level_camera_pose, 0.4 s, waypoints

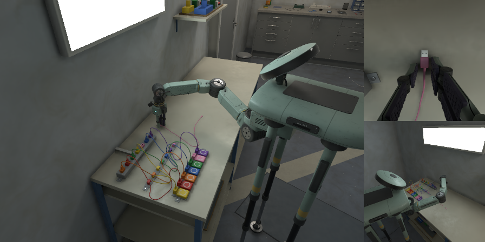R -146 924 1288, -1 100 0, 54 0 84, 25. Base. Camera 1810, 0 57 82, 100 1 0
R464731572499600500554500584025 B500500500

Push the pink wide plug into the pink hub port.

R464731572499600500554500584013
